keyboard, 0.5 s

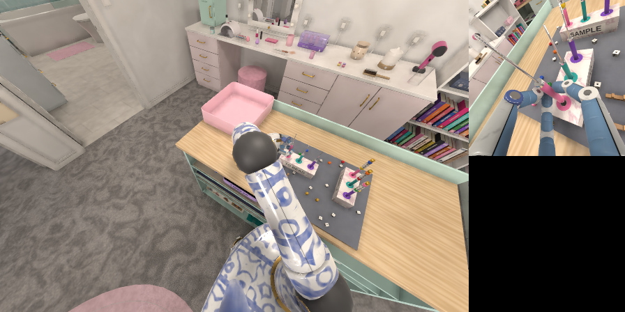R 270 601 457, 90 42 6, -34 80 -50, 4, tips 0 -5 145, 16 8 145, -6 4 146. Base. Camera 715, 0 83 56, 100 0 0

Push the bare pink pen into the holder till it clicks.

> f31 z4
